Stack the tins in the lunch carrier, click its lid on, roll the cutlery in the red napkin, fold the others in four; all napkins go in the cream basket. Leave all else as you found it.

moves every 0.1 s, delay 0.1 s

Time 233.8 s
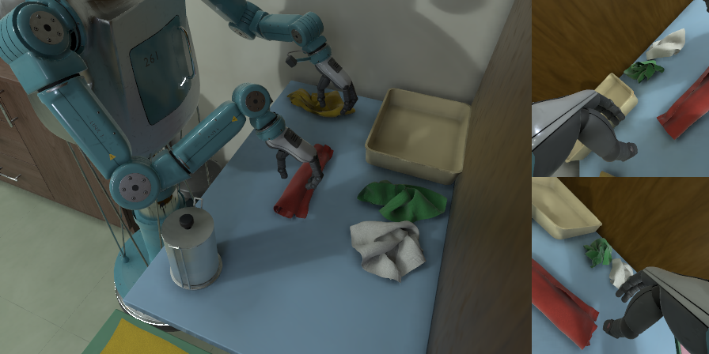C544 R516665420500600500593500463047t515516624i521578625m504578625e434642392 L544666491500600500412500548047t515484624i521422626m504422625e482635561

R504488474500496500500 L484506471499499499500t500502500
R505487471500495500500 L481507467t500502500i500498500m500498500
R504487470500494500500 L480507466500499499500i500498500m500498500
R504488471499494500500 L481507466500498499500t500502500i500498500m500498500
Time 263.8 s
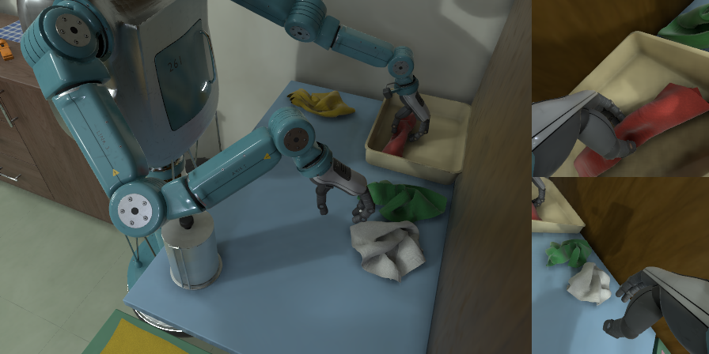C544 R534653384500600500599500484047t515516624i521578625m504578625e446632368 L600689493479597508409478535039t515480625i521426626m504426626e523613515

L499490501
L499486501499500498500t500502500i500499500m500498500
L499483500499501497500i500499500
L498482501498501497500t500502500i500498500
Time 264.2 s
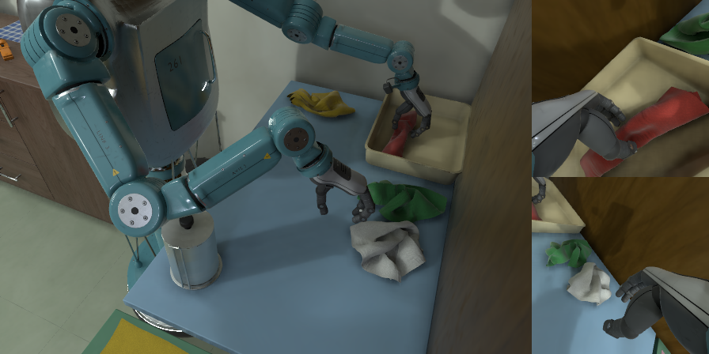C544 R534653384500600500599500484047t515516624i521578625m504578625e446632368 L600685493481598507409480535042t515482625i521425626m504425626e521618521

L498480501498501497500
L496477500498502496500
L495475500498502494500
L493475499497503494500
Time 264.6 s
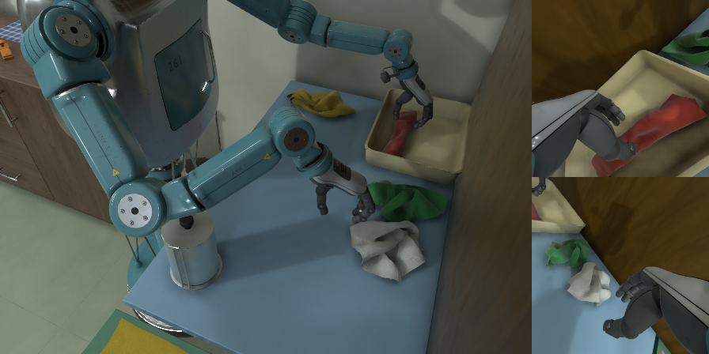C544 R534653384500600500599500484047t515516624i521578625m504578625e446632368 L599675493488599505408487538045t515483625i521423626m504423626e517623532

L491477496497504495500
L487479492497504495500
L484481488497505495500
L482485487497505495500e492505514
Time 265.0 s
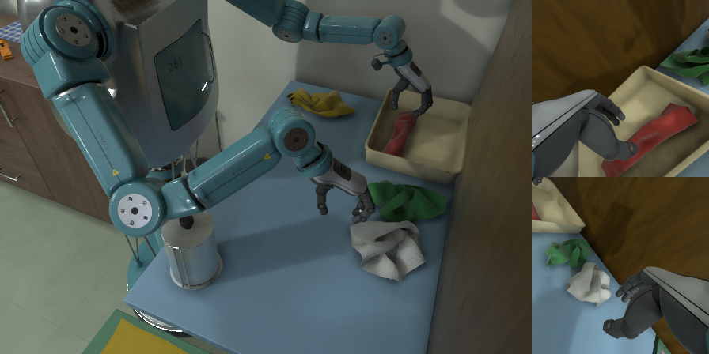C544 R534653384500600500599500484047t515516624i521578625m504578625e446632368 L595667491496600502410495543045t515483625i521423626m504423626e514625538

L483489487498504496500
L488492490499503497500
L492495493499502499500
hold
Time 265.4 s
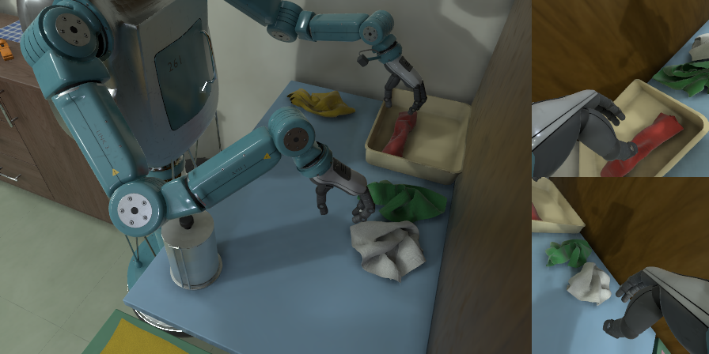C544 R534653384500600500599500484047t515516624i521578625m504578625e446632368 L589661486502600499412503548045t515483625i521423626m504423626e511627542

L499500499
hold
hold
L498500496500501500500
L495501492
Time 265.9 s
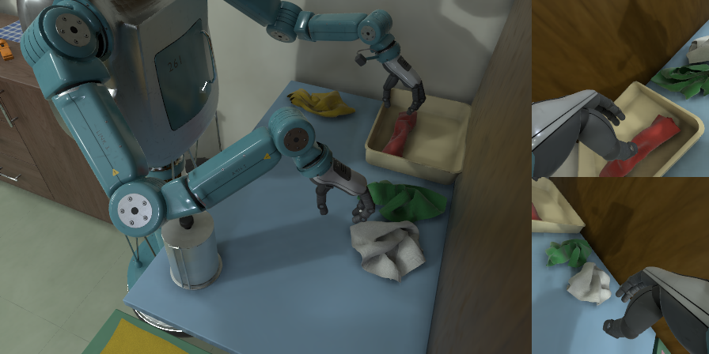C544 R534653384500600500599500484047t515516624i521578625m504578625e446632368 L588661485502600498413503549045t515483625i521423626m504423626e511627542

L491501485500502500500
L486502479500502500500
L482503474500502499500
L480503470500503499500
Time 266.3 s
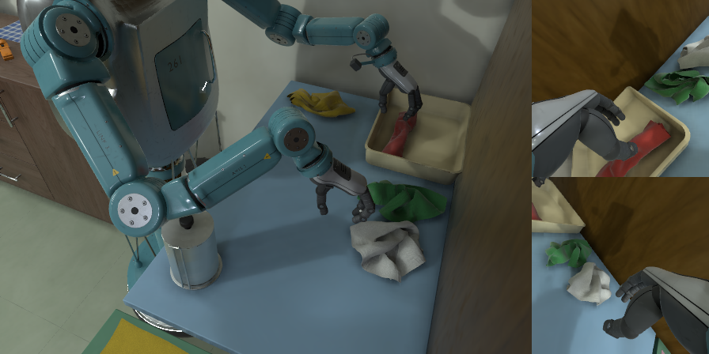C544 R534653384500600500599500484047t515516624i521578625m504578625e446632368 L582662476503600498414503551045t515483625i521423626m504423626e510630539

L479503469500504500500
L479504468500503500500
L480506469500503500500
L480508470500503500500
